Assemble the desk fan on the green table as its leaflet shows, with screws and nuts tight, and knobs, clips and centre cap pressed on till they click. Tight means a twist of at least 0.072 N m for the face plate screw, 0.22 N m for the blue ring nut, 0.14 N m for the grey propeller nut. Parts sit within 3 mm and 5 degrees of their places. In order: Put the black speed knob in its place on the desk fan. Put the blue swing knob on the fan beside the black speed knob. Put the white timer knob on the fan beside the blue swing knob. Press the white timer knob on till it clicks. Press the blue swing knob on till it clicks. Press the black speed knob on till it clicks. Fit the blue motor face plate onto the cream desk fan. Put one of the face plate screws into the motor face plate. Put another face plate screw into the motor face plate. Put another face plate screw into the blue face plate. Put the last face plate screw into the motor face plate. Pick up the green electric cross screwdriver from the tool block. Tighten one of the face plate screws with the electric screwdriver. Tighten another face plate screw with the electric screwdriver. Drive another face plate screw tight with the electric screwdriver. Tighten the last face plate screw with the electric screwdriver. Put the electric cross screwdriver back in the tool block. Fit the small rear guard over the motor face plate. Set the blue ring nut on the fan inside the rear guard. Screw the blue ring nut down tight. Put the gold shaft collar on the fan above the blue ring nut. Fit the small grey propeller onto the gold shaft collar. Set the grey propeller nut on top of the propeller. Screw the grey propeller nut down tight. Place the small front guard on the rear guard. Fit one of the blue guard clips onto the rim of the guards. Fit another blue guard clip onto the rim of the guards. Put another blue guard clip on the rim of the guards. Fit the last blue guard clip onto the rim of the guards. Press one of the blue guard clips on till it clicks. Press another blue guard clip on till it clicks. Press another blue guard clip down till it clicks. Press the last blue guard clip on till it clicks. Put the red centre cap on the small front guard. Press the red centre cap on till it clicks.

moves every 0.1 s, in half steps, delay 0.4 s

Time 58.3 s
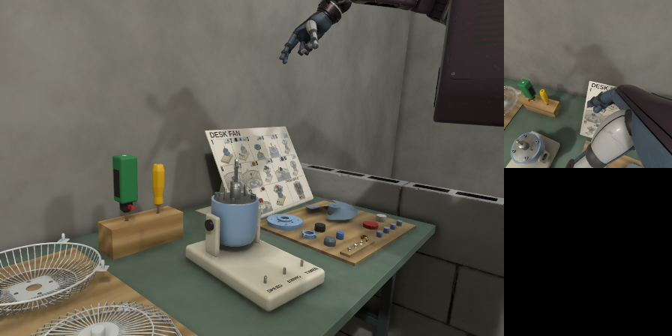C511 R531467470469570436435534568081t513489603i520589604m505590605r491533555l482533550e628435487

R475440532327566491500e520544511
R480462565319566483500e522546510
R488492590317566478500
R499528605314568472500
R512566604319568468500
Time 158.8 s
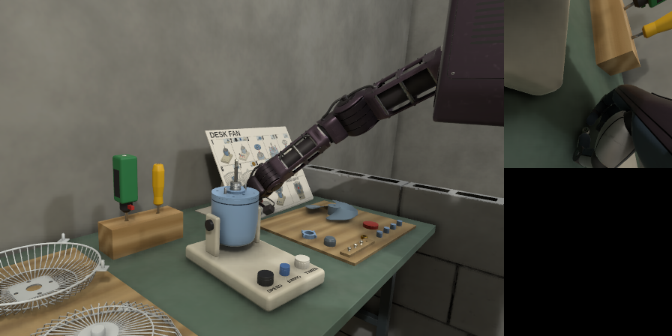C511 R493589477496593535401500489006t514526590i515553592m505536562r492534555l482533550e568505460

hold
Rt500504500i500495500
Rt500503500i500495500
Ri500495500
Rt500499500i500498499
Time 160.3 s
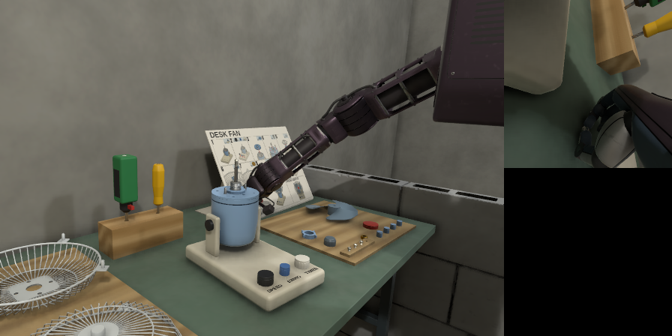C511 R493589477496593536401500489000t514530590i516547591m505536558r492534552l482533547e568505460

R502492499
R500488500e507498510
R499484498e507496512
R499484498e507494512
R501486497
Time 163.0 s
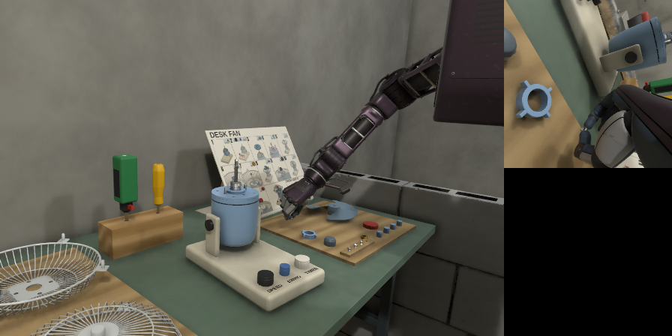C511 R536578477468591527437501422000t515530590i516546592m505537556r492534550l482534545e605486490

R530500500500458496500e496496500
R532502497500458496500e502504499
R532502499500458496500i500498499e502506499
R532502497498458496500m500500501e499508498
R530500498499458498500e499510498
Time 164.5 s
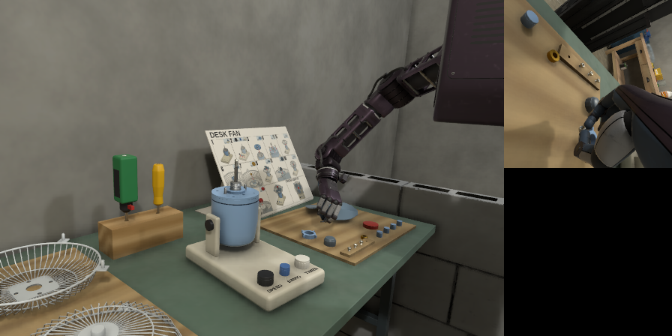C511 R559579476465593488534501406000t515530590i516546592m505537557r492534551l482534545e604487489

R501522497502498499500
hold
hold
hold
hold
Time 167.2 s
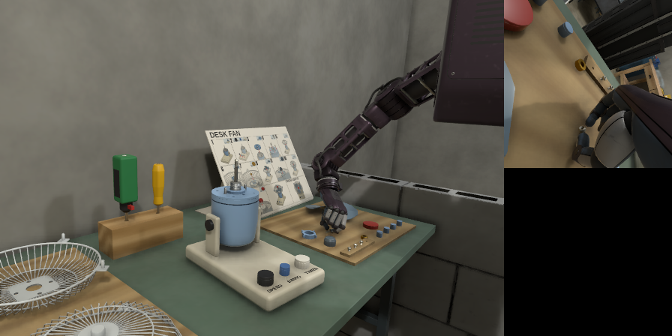C511 R562587476469594483547500412006t515526591i515552592m505537558r492534552l482534546e601495486

Rl500500501
R501496497
R501482497
R501466497
R499460498
R499464498
R499478498
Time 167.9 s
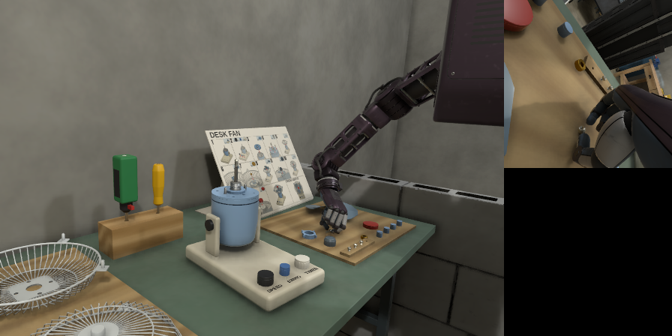C511 R562586476469594483547500412007t514526591i515553592m505537562r492534555l482533550e602494487

hold
hold
R499498498
hold
hold
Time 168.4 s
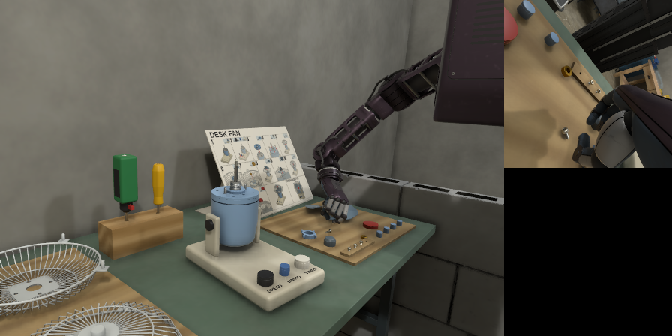C511 R562579476469594484547500412007t514526591i515553592m505537562r492534555l482533550e604489489

R501498497499508498500
R501498497498518496500
R501500497497528493500
R501500497497536493500
R501498497496540491500
R501498497498542490500
R501498497498544490500
R501500497496544491500
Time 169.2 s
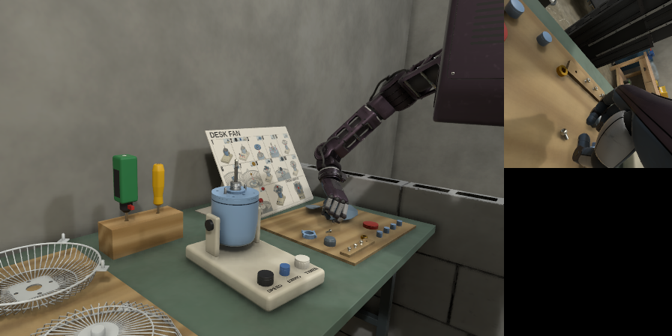C511 R562579476470594486536498407007t514526591i515553592m505537562r492534555l482533550e606489489

R501498497496544491500
R501498497496542491500
R501498497496542491500
R501498497496542491500
R501500497496542491500
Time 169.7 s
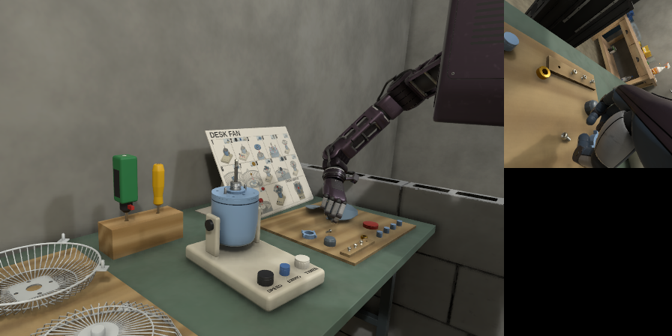C511 R562579476474596493501493400007t514526591i515553592m505537562r492534555l482533550e613488490

R499498498498542490500
R499498498498542490500
R499498498496542491500
R499498498496542491500
R500498500496542491500
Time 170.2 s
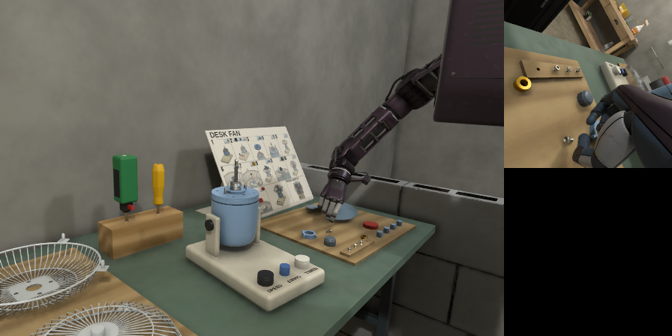C511 R563579476480598498467492406007t514526591i515553592m505537562r492534555l482533550e618487491

R499498498496542491500
R501500497496542491500
R501500497496542491500
R500498500496542491500
R500498500497544493500
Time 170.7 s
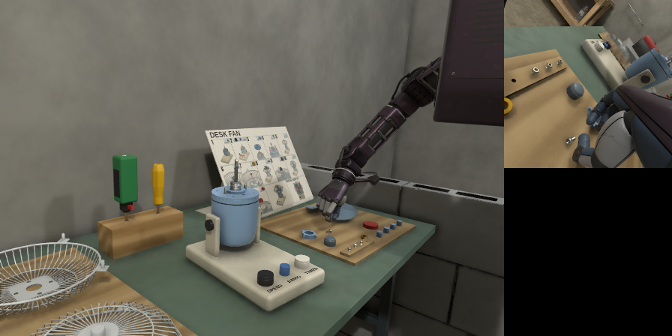C511 R563579477488599501436493423007t514526591i515553592m505537562r492534555l482533550e621485492

R499498498496544495500
R501498497496544495500
R502498499496542495500
R502500499495542498500
R500500500496542500500
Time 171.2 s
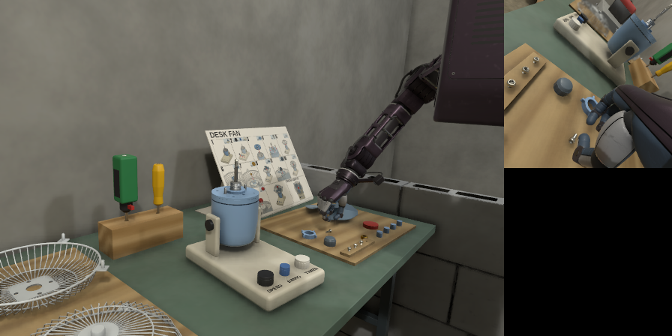C511 R563579477496600500413497451007t514526591i515553592m505537562r492534555l482533550e623483492

R502500499494544501500
R500498500494544501500
R502498499494544502500
R502498499494542502500
R502498499494542502500
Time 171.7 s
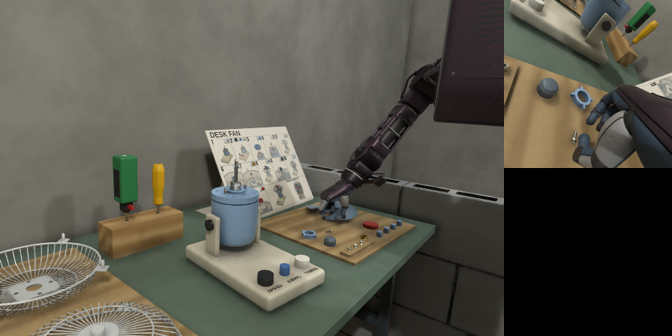C511 R564579477498600497401497484007t514526591i515553592m505537562r492534555l482533550e628484491

R502500499494544502500
R502500499496544502500
R501500497497544503500
R500498500495544504500
R502500499495544504500
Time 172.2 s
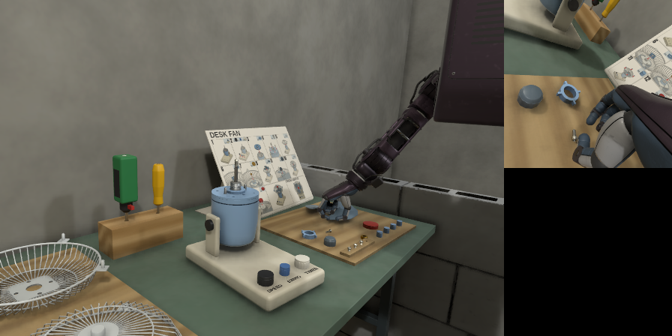C511 R564579477495600493402496519007t514526591i515553592m505537562r492534555l482533550e634488489

R502500499494542502500
R501500497494542502500
R501500497494544502500
R501498497494544502500e491516495
R502500499494542502500
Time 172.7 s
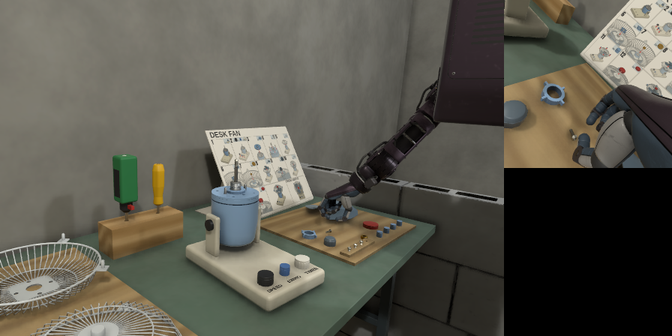C511 R564579477489599492415495553007t514526591i515553592m505537562r492534555l482533550e637493487

R502500499494542502500
R502500499496542502500
R499498498496542502500
R501500497496538502500
R499500498496530502500
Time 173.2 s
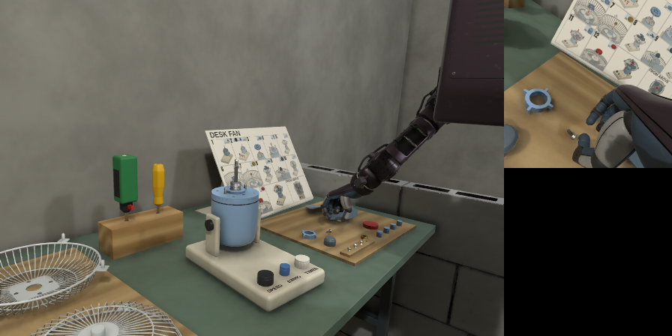C511 R565579477485598492439497579007t514526591i515553592m505537562r492534555l482533550e636497486

R499500498496524502500
R500500500498518501500e489504500
hold
hold
hold
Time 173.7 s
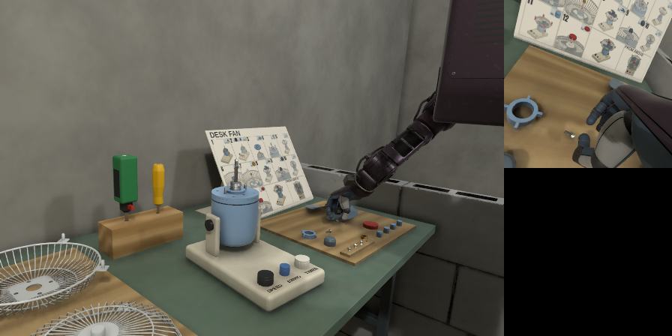C511 R565579477481598493466500594007t514526591i515553592m505537562r492534555l482533550e633501484

hold
hold
hold
R497498499
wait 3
R499500498
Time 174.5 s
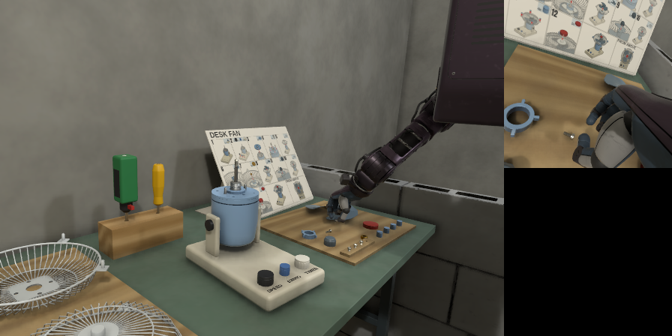C511 R565579477480598494471500596007t514526591i515553592m505537562r492534555l482533550e632501484

R499504498
R497510499500498500500
R497512499
R497514499500496500500
R497512499
R499512498
R499512498500498500500
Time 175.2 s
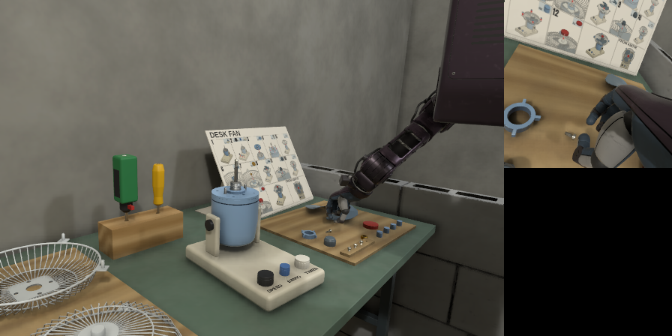C511 R564580478480598494470500596007t514526591i515553592m505537562r492534555l482533550e632502484

R497512499
R497512497500498500500
R497512497
R497512499502498499500
R497512499
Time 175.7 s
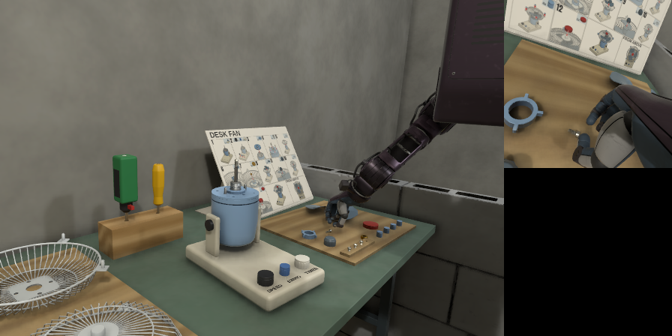C511 R564583478480598493468500595007t514526591i515553592m505537562r492534555l482533550e631503483

R497512499500498500500
R497514499
R497512499
R498510496
hold
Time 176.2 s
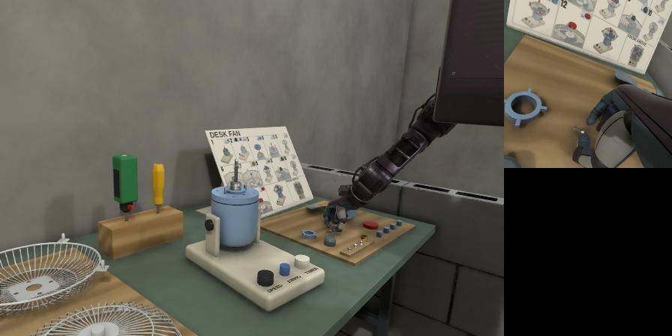C511 R564586477480598493467500594007t514526591i515553592m505537562r492534555l482533550e630505483

R499500498
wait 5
Ri500499500
Rt500504500i500495500
R499500498
Ri501495500
R499502498t500503500i501495500
Rt500498500i500499500
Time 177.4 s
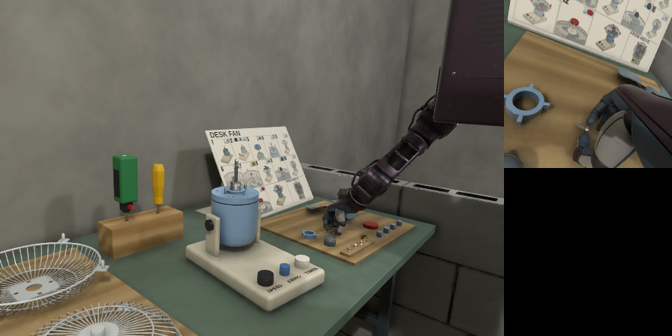C511 R563588477480598493467500594006t514526590i515553592m505537562r492534555l482533550e630506482

Rt500501498i500497498m500500499r500500499l500500499
Ri500498498m500500497r500500497l500500498
Rt501503499i501497499
Rm500500497l501500498
Rm500500497r500500498l501501498
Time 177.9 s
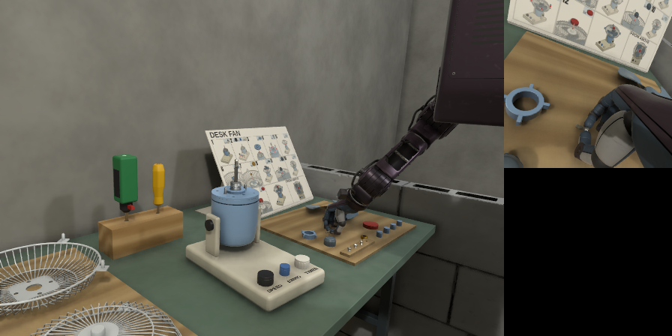C511 R563588478480598493467500594001t514529590i516548592m505537562r492534555l482533550e630506482

hold
Rt500503499m500500498r500501498
Rl500501499
hold
hold
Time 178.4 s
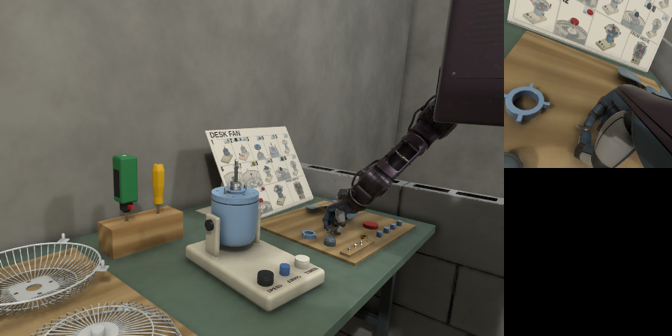C511 R563588477480598493467500594000t515530590i516547591m505537557r492534552l483533547e630506482

R499494498
R499488498
R499472498502498499500
R501462497504496498500t501502500
R503458492511486495500
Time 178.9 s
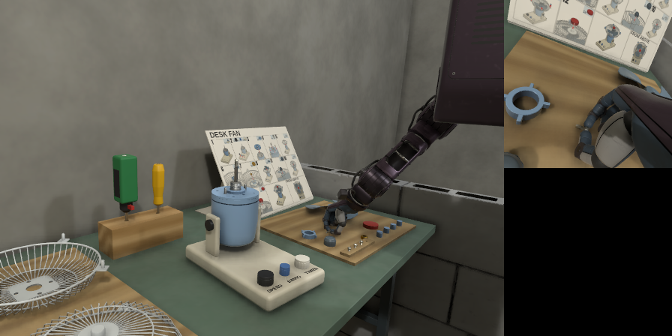C511 R563588477480598493467500594000t515530590i516547591m505537556r492535550l482534546e630506482

R508466488518476492500m500500501
R511480485522468491500
R513492486524466490500
R513498484524464490500e503494503
R513500484526464489500
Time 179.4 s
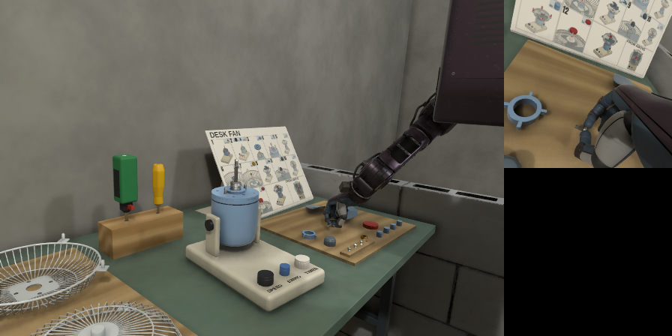C511 R564581477482598496462497592000t515530590i516547592m505537556r492535550l482534546e632503484

R513498484526464489500
R513498484523464488500
R514500483523464488500
R513500484524464490500
R514500483524466490500
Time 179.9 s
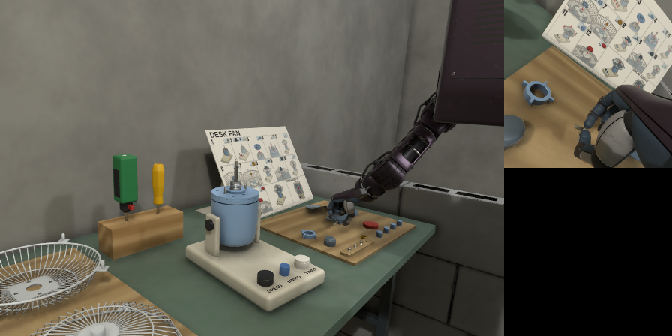C511 R567579474490599512437484576000t515530590i516547592m505537557r492535550l482534546e633502484

R515500485524466490500
R515500485524466490500
R513500486526464489500
R514500483526464489500
R515500485524464490500
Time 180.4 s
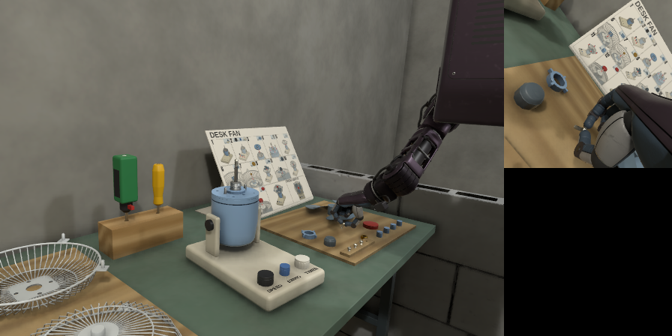C511 R571579471493596529416478551000t515530590i516547592m505537557r492535550l482534546e635502484

R515500485524466490500
R513500486524466490500e522500495
R514500483526464489500e527502491
R515500485525464487500
R517500484524464490500
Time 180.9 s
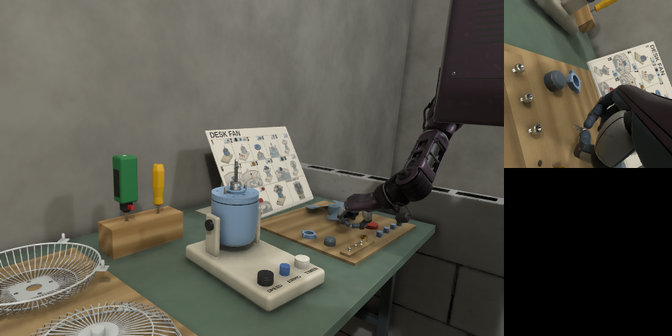C511 R575579468490589545404479520000t515530591i516547592m505537557r492535550l482534546e637501483

R516500487524466490500
R516502487524466490500
R514500487524468490500
R512502488520470491500
R511502489516474491500e516496496
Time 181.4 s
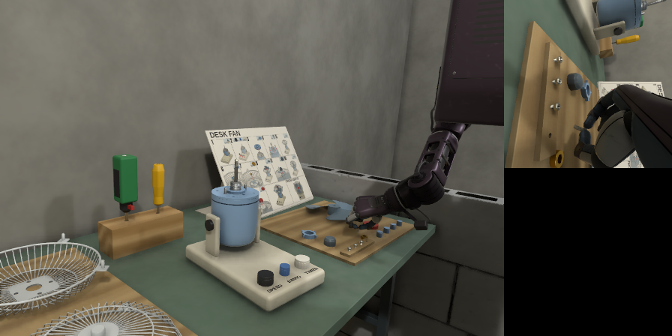C511 R578579465482579558402487488000t515530591i516547592m505537557r492535550l482534546e641501482

R508512492510482493500e513504495
R504520494507490497500
R501518497
hold
hold
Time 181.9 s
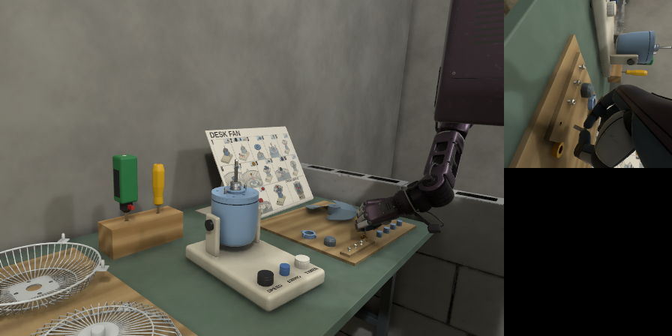C511 R581579463473571565407498463000t515530591i516547592m505537557r492535550l482534546e644500482

hold
R497500499
R496500500
R494502502
R496504502
R499504498
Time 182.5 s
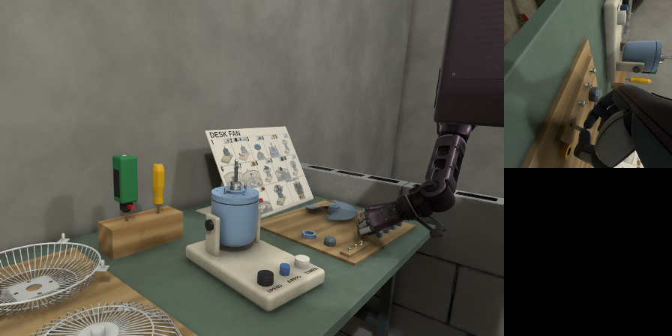C511 R581582463471569566408500460000t515530591i516547592m505537557r492535550l482534546e643502481

Rt501503498i500498499r499500501
R501502497
R499502498
R499504498
hold
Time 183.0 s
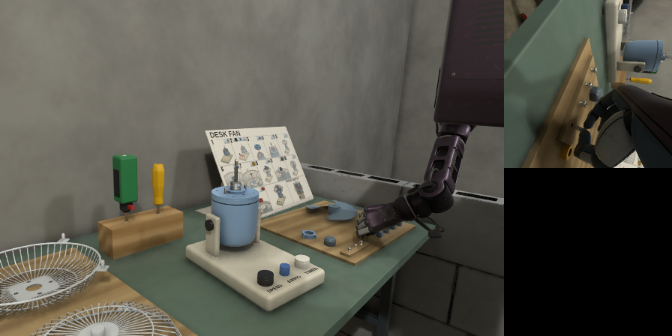C511 R581582463471569566408500460000t515530590i516547592m505537557r492535550l482534546e643502481

hold
hold
hold
R499500498
hold
